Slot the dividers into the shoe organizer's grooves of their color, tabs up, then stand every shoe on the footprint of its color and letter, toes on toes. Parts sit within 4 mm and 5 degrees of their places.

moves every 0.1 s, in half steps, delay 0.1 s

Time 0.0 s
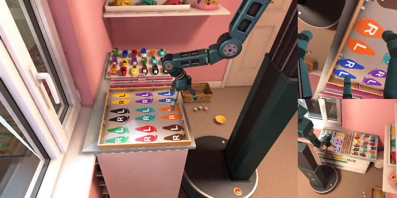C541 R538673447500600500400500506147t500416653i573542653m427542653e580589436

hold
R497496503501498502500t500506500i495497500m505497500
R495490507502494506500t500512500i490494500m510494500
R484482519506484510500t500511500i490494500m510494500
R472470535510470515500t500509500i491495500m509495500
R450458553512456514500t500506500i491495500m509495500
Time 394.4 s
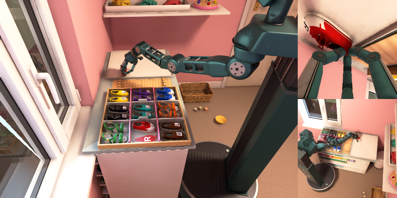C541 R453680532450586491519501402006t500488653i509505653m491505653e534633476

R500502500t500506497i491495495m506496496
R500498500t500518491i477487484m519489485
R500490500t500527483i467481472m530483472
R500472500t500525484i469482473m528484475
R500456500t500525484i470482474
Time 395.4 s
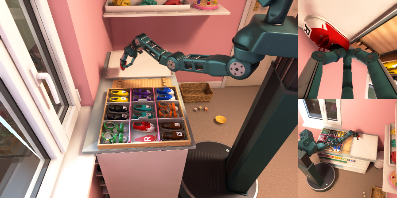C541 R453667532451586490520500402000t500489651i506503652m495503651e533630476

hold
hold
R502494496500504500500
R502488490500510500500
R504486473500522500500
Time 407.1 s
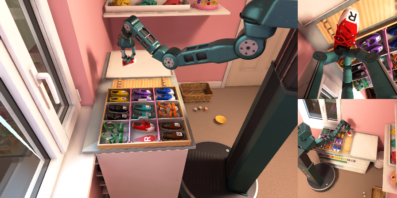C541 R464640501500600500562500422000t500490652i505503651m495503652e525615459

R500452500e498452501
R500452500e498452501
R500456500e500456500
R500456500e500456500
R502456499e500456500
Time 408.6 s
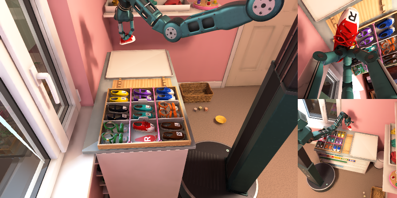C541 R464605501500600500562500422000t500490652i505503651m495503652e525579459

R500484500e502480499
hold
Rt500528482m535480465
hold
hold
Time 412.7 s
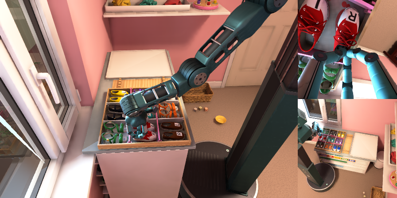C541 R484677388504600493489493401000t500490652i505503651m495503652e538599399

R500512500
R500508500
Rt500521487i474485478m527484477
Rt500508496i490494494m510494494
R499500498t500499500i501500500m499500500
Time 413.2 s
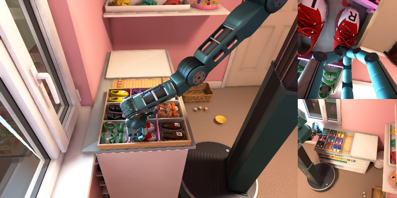C541 R484680388504600492489493401000t500490652i505503651m494503652e536597398

Rt500499500
Rt500499499i501501499m499501499
Rt500499499i502501499m499501499
Rt500495500i506503500m494503500
Rt500494500i506504501m493504500
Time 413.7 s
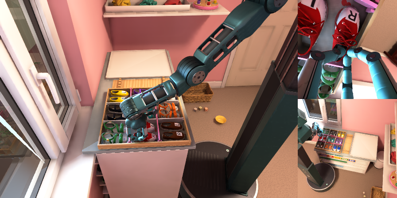C541 R483680388504600493489493401005t500486652i508505651m492505652e536596398

Ri506503501
Rt500500501
Rt500502500
hold
R502498499
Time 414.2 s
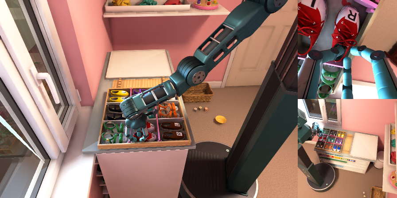C541 R483680388504600493489493401017t500483653i515508652m485508652e536596398

hold
hold
hold
R502498499508500503500
R504496499515498508500
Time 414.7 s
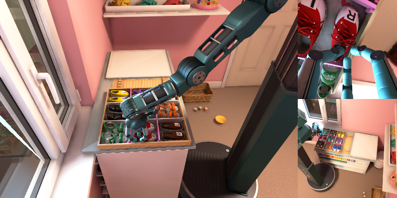C541 R484680388504600493489493401017t500483652i515509652m485509652e536597398

R506500498512498508500
R504504499505500503500
hold
R497500500
hold
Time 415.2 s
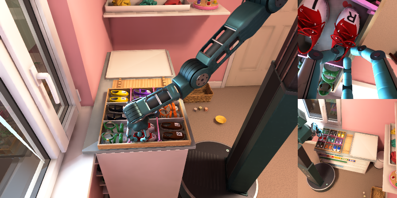C541 R484680388500600500490500400017t500483652i515509652m485509652e538598396

Rt500504500i496498500m504498500
hold
Rt500504500i496498500m504498500
Rt500504500i496497500m504498500
Rt500504500i496498500m504498500
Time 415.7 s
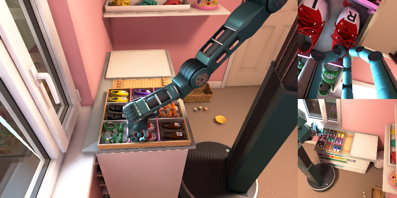C541 R484680388500600500490500400009t500487652i511506652m489506652e538597396

Rt500505500i496497500m504498500
Rt500499500i495497500m505497500
Ri495497499
Rt500508497i491495495m508495495
Rt500520489i479488483m521488483
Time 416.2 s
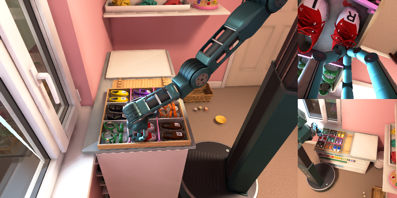C541 R484680388500600500490500400003t500488653i507504654m492504654e538597396

Rt500529481i468482470m531482470
Rt500530478i466480466m533481467
Rt500529479i467481467m532481468
Rt500529480i467481468
hold
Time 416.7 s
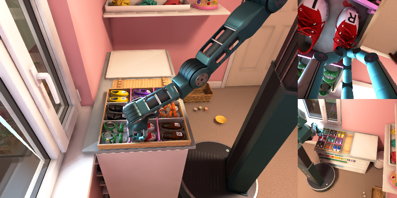C541 R484680388500600500490500400000t500492651i505503652m495503651e538597396

R500500500
R500498500
R500492500
R500482500
R501470502
R500458500
R501448502
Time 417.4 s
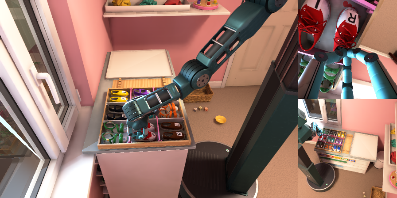C541 R484677388500600500490500400000t500492652i505503652m495503651e540599397

R500450500
R501462502
R500478500
hold
hold
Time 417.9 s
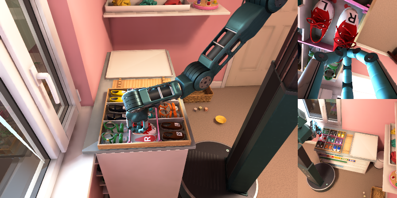C541 R484666388500600500490500400000t500492652i505503652m495503651e542602398

hold
R500496500494500500500
R501494502489500496500
R501496504486502496500
R500500506489502496500
R498500504493502498500
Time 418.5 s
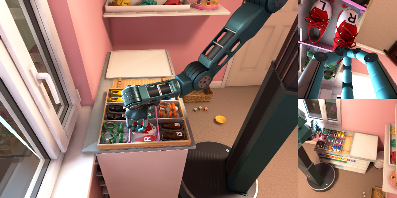C541 R484665388501600494490494401000t500492652i505503652m495503651e542603400

R498500501
hold
hold
R500512500500498500500
R500524503500496500500
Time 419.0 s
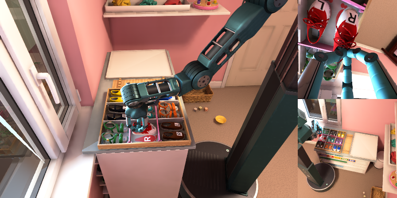C541 R484666388502600491489491401000t500492652i505503652m495503651e542603401

R500528503
R500526500
R500530500
R500538500
R500538500
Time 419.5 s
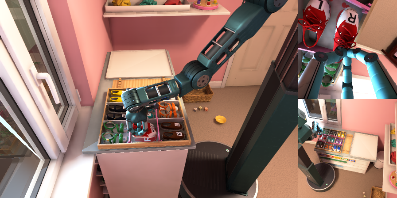C541 R484673389503600491490491401000t500492652i505503652m495503651e541602401

R499530498
R500520500
R500514500
R500508500
Rt500522486i474485477m526485478
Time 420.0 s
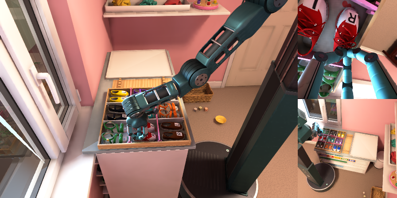C541 R484680389503600491490491401000t500492652i505503652m495503651e539600400

R500502500t500508496i490494494m510494494
Rt500499500i501500500m499500500
Rt500499500
Rt500499500i501501500m499501500
Rt500499499i502501499m498501499
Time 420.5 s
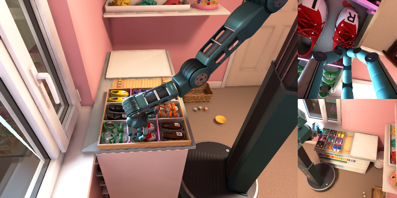C541 R484680388502600491490491401002t500489652i507504652m493504652e539600400

R500502500t500495500i506503500m494503500
Rt500493500i507504500m492505500
Rt500493500m492505501
Rt500498500m496502501
hold
hold
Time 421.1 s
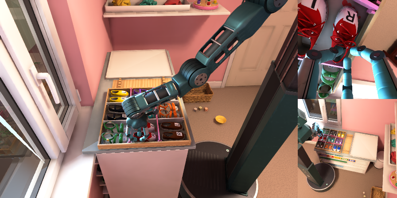C541 R484680388502600491490491401018t500482652i514508652m484509652e539600400

R500498497
hold
hold
hold
R503496500
R504490499
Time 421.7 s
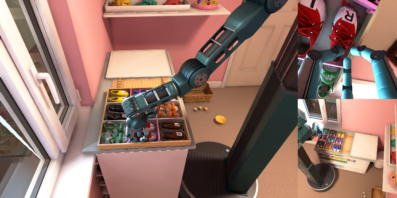C541 R484680388502600491490491401018t500482652i515508652m484509652e539599399

R504484499
R502478499
R502474499
R500470497
R502472490499496498500
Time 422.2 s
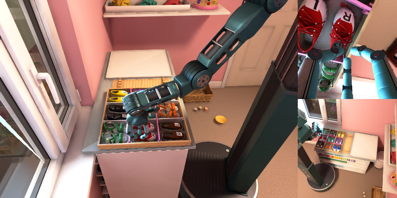C541 R485675388502600491490491401018t500482652i515508652m484509652e541602400

R505478475499492498500
R514480449500486500500
R522478424500480500500t500497500i504502500m497502500
R534474398500474500500t500491500i509505500m492504500
R544470381500470500500t500486500i513507500m488507500
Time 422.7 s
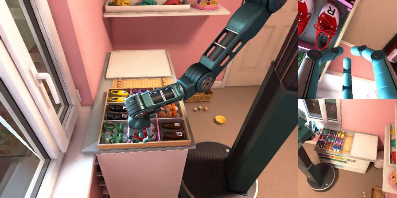C541 R488669376504599491502491400022t500480652i516509652m483510652e543602396

R555470377500468500500t500483500i515509500m485508500
R562472379500466500500t500486500i513508500m487507500
R572476384500466500500
R577476387499466498500
R585476390499466498500
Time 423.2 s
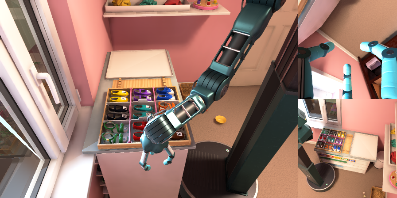C541 R504662344506600493531492405062t500460652i534520652m466520652e551599381

R592476395499468498500
R599478403499468498500
R604480409499468498500
R609482415500466500500
R614482421500466500500
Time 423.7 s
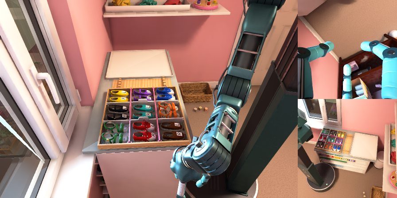C541 R529656319508600495557491419064t500460652i535520652m465520652e563596367

R618482429499468498500
R617486437499470498500
R606490449499472498500
R591494462499476498500
R564498477500484500500
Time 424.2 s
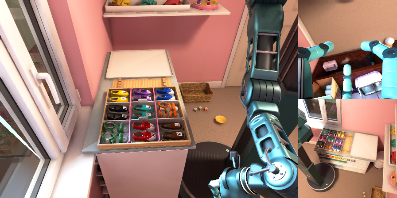C541 R561652302509600497579491439064t500460652i535520652m465520652e581592357

R538502486500492500500
R516502494499496498500
hold
hold
R500500500
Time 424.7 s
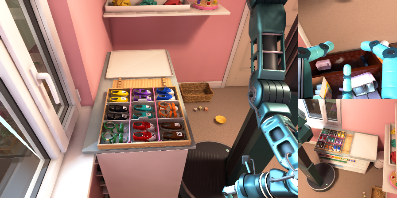C541 R566653300510599498581491442064t500460652i535520652m465520652e584592356

hold
hold
hold
hold
hold
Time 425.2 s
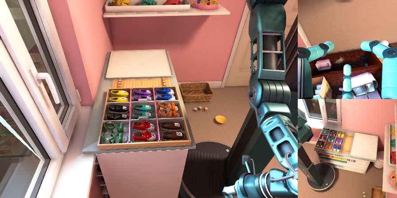C541 R566653300510599497581490442064t500460652i535520652m465520652e584592356

hold
hold
hold
hold
hold
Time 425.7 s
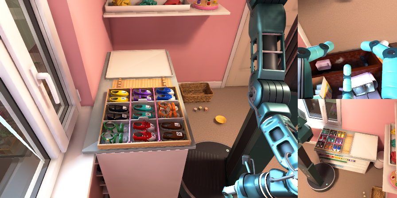C541 R566653300510599497581490442064t500460652i535520652m465520652e584592356

done
